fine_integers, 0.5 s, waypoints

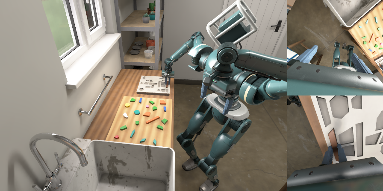R 83 -530 42, -1 0 -100, 82 -57 -1, 17. L 381 239 451, 0 0 -100, 0 -100 0, 110. Base. Camera 867 614 887, -35 -74 -58, -90 44 -3
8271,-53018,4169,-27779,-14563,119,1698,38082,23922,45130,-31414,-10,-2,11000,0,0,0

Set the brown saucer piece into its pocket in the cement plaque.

8274,-53018,4018,-27783,-14563,190,3127,38073,23938,45130,-31415,-10,-3,11000,-1,1,0
